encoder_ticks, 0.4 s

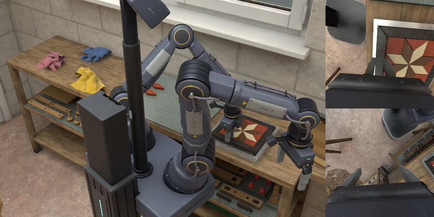R joints 47 -18 -5 108 -14 74 -24, 180 -473 301, -1 0 -100, 44 90 0, 110. L joints -29 58 11 95 -37 47 -12, 403 -75 61, 0 0 -100, 98 20 0, 25. Torso joints 491. Base. Camera -657 -836 1174, 53 60 -60, 73 -68 -3
2588,1844,1988,3277,1885,2894,1770,110,1717,2705,2178,3131,1629,2578,1909,25,491,0,0,2048

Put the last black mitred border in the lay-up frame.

2588,1844,1988,3277,1885,2894,1770,110,1720,2718,2172,3128,1623,2566,1910,17,491,0,0,2048
